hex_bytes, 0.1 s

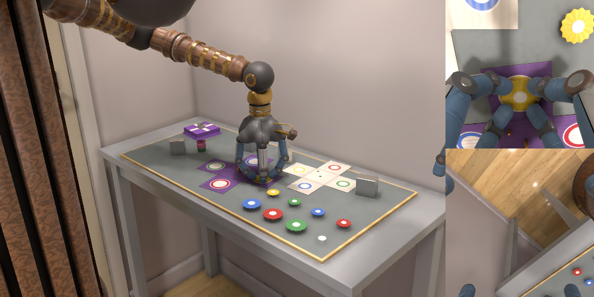R 423 356 620, 0 100 0, -65 0 76, 195, tips 0 -110 179, 109 0 179, 0 109 179, -109 0 179. L 74 569 1161, 0 100 1, -1 1 -100, 32, tips 0 26 178, 26 0 178, 0 -26 178, -26 0 178. Camera 598, -3 39 92, 100 7 0

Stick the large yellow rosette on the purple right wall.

800800800800800800000800800800800800800800800800800800800800800800800800800C7E80080080080C8008008008008007EF7FF803
